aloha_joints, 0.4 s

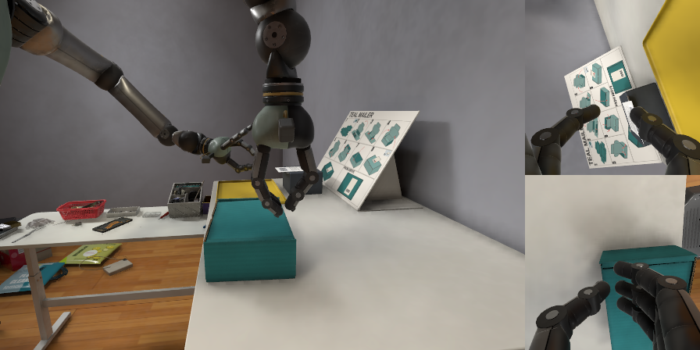R joints 100 11 -118 71 -67 18 -25, 621 -84 131, 1 0 -100, -100 7 -1, 5, tips 0 -12 145, 23 11 147, 0 10 146, -23 11 147. L joints 35 76 -81 91 29 16 55, 609 399 120, 86 -46 -21, -2 37 -93, 32, tips 0 29 145, 23 -103 129, 0 -21 147, -23 -103 129. Torso joints 819. Base. Camera 538 -509 269, 12 97 -22, 99 -12 -1
[0.608, 1.329, -1.417, 1.596, 0.508, 0.274, 0.951, 0.26, 0.000, 0.029, 0.145, 0.023, -0.103, 0.129, 0.000, -0.021, 0.147, -0.023, -0.103, 0.129, 1.750, 0.189, -2.064, 1.238, -1.178, 0.307, -0.432, 0.04, 0.000, -0.012, 0.145, 0.023, 0.011, 0.147, 0.000, 0.010, 0.146, -0.023, 0.011, 0.147, 0.819, 0.000, 0.000, 0.000]

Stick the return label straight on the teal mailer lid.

[0.537, 1.275, -1.387, 1.550, 0.610, 0.173, 1.123, 0.21, 0.000, 0.023, 0.145, 0.023, -0.102, 0.129, 0.000, -0.021, 0.146, -0.023, -0.103, 0.128, 1.759, 0.186, -2.089, 1.238, -1.157, 0.322, -0.426, 0.04, 0.000, -0.012, 0.145, 0.023, 0.011, 0.147, 0.000, 0.011, 0.146, -0.023, 0.011, 0.147, 0.820, 0.000, 0.000, 0.000]
